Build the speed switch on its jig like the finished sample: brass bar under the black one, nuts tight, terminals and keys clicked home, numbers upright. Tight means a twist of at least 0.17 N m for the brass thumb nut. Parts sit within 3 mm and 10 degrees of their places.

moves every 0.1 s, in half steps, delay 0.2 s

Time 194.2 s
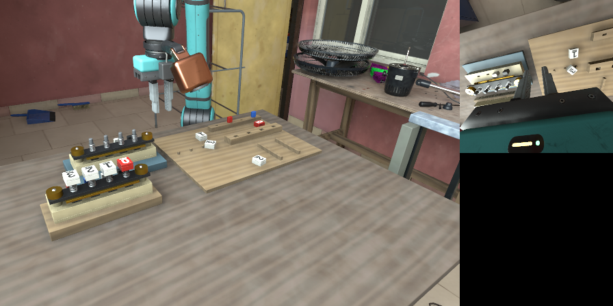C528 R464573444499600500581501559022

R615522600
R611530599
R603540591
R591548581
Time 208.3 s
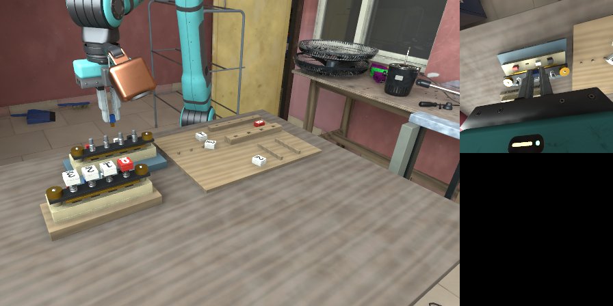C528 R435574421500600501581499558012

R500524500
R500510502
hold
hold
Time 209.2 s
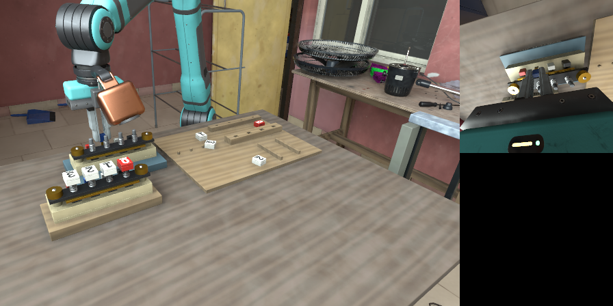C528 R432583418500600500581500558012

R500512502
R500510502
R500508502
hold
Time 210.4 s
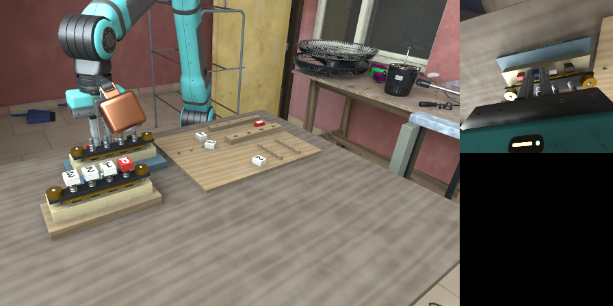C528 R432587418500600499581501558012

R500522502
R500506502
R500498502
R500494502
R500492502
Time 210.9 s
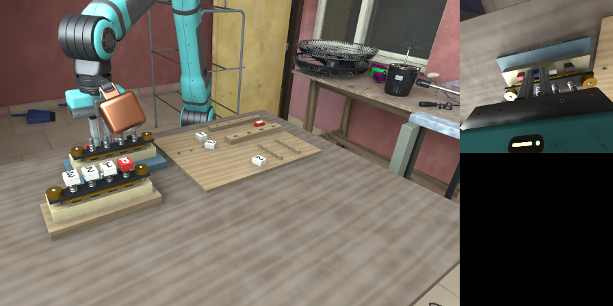C528 R432587418500600500581500558012

hold
hold
R500496504
hold
hold
hold
R500496502500500500500
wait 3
R500496502500500500510
R500496502500500500507
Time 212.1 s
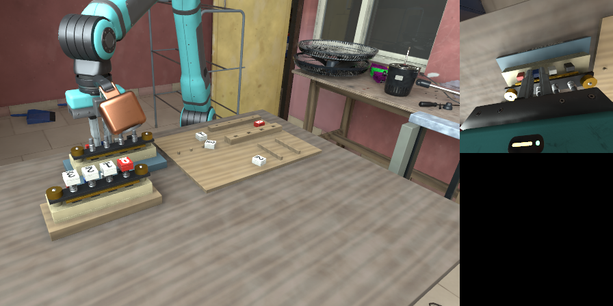C528 R432587418500600500581500558012

hold
hold
R500492502
R500470502
R504446506500506500500
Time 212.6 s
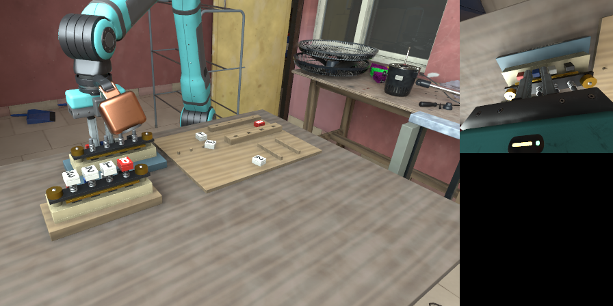C528 R432587418500600500581500558019

R527424521500524500500
R555422542500548500500
R588438565500574500500
R609464581498594500500
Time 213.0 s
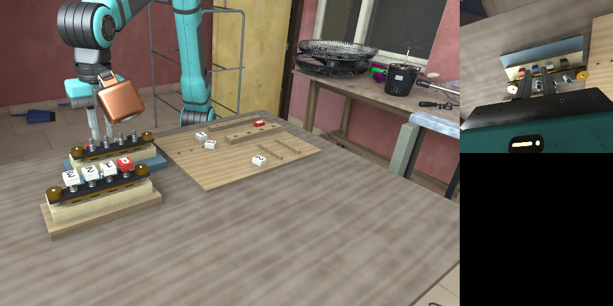C528 R433580419500600500584500555019

R621490586500604500500
R625506588500608500500
R623522586500606498500
R621532586498604500500
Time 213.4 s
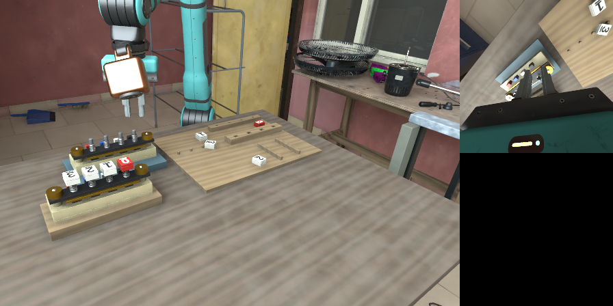C528 R451572431500600500600500505019

R611542581500596500500
R598548571500586500500
R576554556500568498500
R555556540500548498500
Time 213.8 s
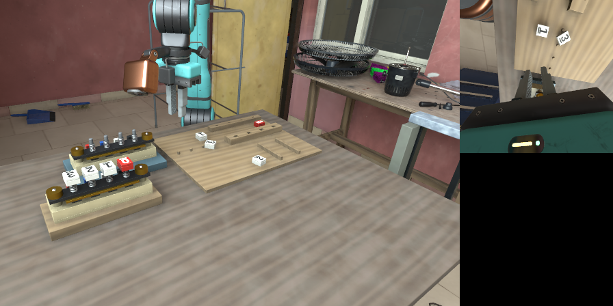C528 R473578446499600500583500444019

R531550525500528498500
R514540512
R504522504
R500508502
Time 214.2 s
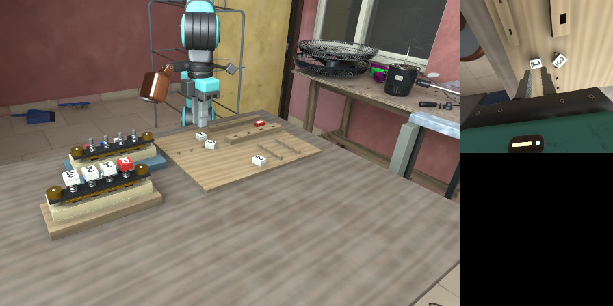C528 R484588454500600500559500419019

hold
hold
hold
R500496502500500500518
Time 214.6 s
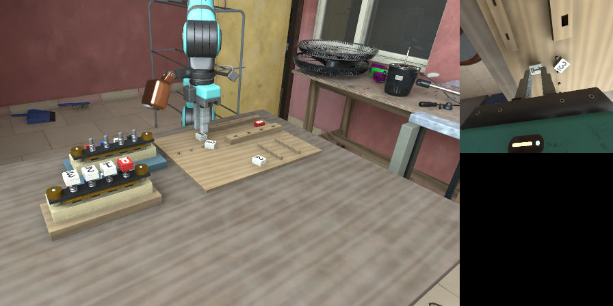C528 R484591455500600500558500418019

hold
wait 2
R500502502
R500512504
R500524504
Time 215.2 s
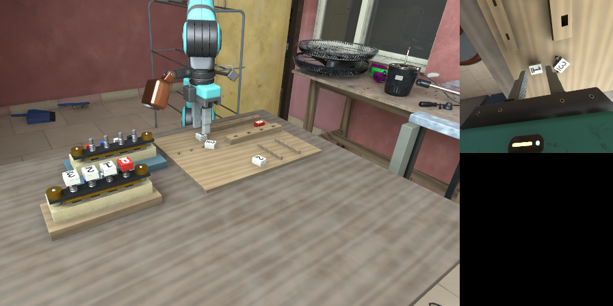C528 R484591455500600500558500418037

R500528504
R500526502
hold
hold
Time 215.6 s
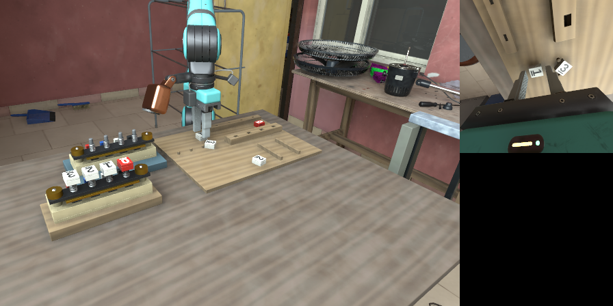C528 R485595455500600500558500418037

hold
R498498502500500500463
hold
R500498502
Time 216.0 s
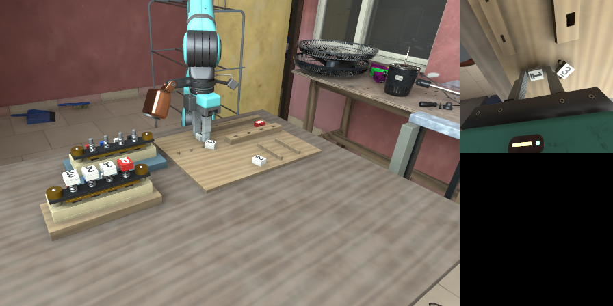C528 R485597455500600500558500418037

hold
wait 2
R490478494
R480454485
R457430463
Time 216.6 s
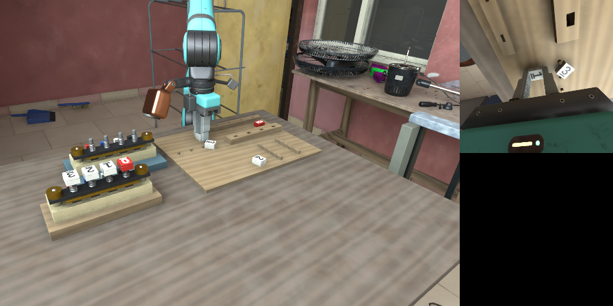C528 R485597455500600500558500418025

R436420444
R414416423
R403418413
R395424407
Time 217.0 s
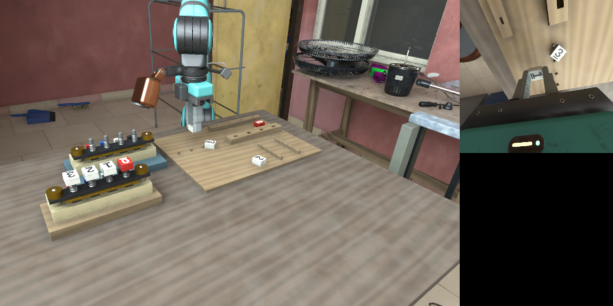C528 R478587449500600500558500418025

R393430405
R393442403
R399458409
R416488425
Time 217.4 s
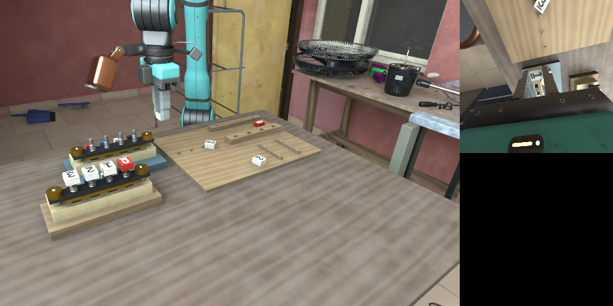C528 R460573432501600500558500418025

R438514446
R465534471
R486536488
R498526500
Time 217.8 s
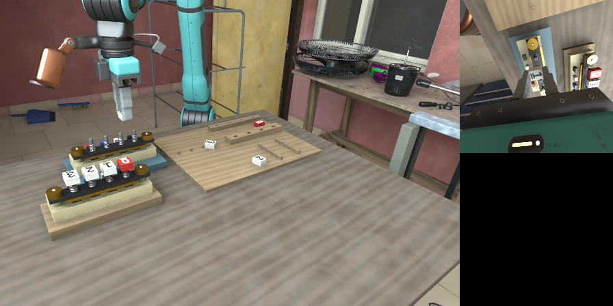C528 R445570418501600500558500418025

hold
hold
hold
hold
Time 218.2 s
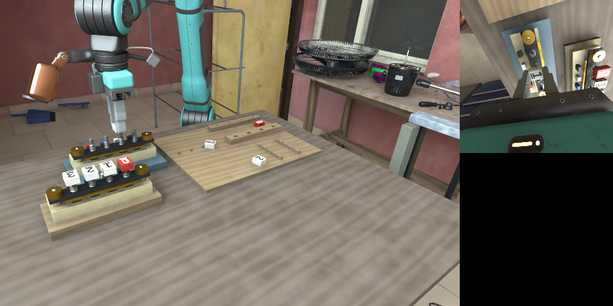C528 R443575416500600500558500418025

R500500504
R500502504
R500506504
R500508502
R500510502
R500506502
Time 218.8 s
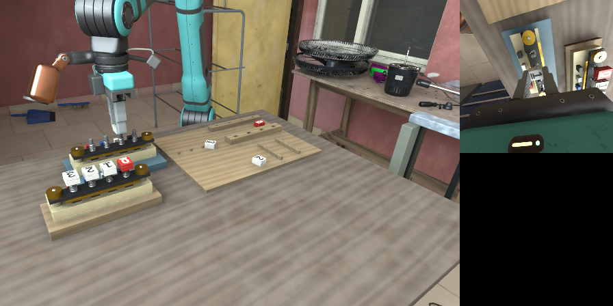C528 R443576416500600500558500418025

hold
hold
R500514502
R500528502
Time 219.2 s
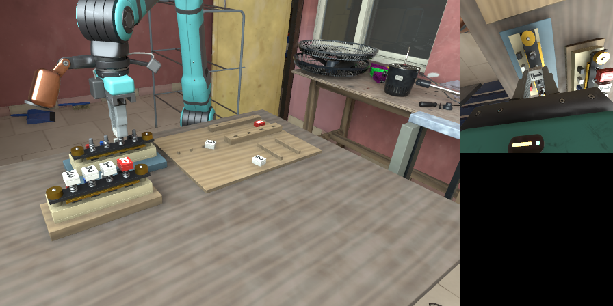C528 R443578416500600500558500418025

R500528502
R500520502
R500514502
R500506502
